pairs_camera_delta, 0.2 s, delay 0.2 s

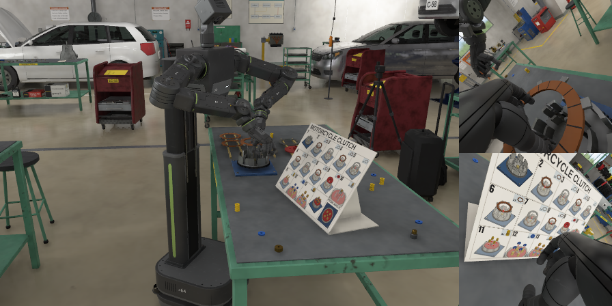R 132 12 1562, 0 95 32, 90 13 -41, 20, tips 14 17 90, 14 62 92, 5 37 62, -8 34 56, -18 33 50. L 114 -48 1857, -4 99 16, 26 -14 95, 43, tips 13 -4 106, 13 -84 105, 5 -36 63, -8 -34 56, -18 -33 51. Base. Camera 1504, 0 -95 -31

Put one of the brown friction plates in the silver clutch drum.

R: position x=+0 y=+0 z=+0 grip=+1 thumb thumb_x=+0 thumb_y=+0 thumb_z=+0 index index_x=+0 index_y=+0 index_z=+0 middle middle_x=+0 middle_y=+0 middle_z=-1 ring ring_x=+0 ring_y=+0 ring_z=-1 little little_x=+0 little_y=+0 little_z=+0 | L: position x=+0 y=-2 z=-1 rotation rx=+0.0 ry=+0.0 rz=+0.1 grip=+37 thumb thumb_x=+2 thumb_y=+26 thumb_z=-8 index index_x=+2 index_y=-32 index_z=-19 middle middle_x=+0 middle_y=+0 middle_z=-1 ring ring_x=+0 ring_y=+0 ring_z=+0 little little_x=+0 little_y=+0 little_z=+0 | base forward=+0 left=+0 turn_left=+0.0
